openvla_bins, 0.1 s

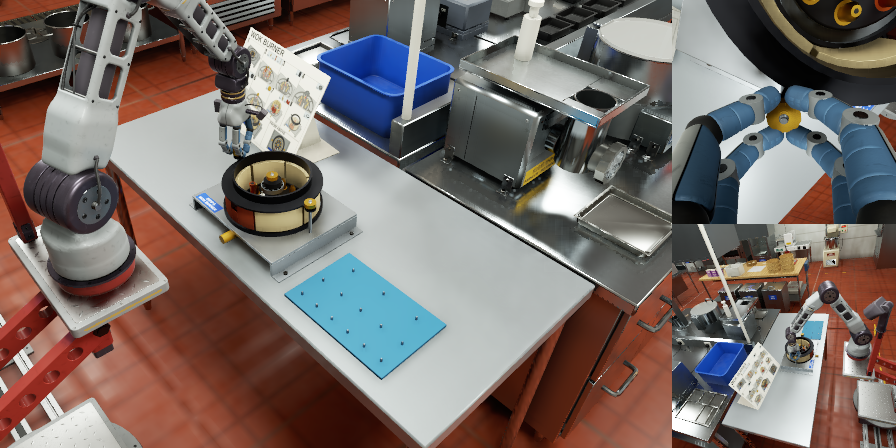R -259 -198 1556, -3 76 65, -33 61 -73, 3, tips 19 -10 146, 18 9 146, -18 9 146, -18 -8 146. Base. Camera 1012, 3 -76 -65

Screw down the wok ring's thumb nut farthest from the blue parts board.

128 128 128 128 128 128 2 128 128 128 128 128 128 128 127 128 128 129 128 128 128 128
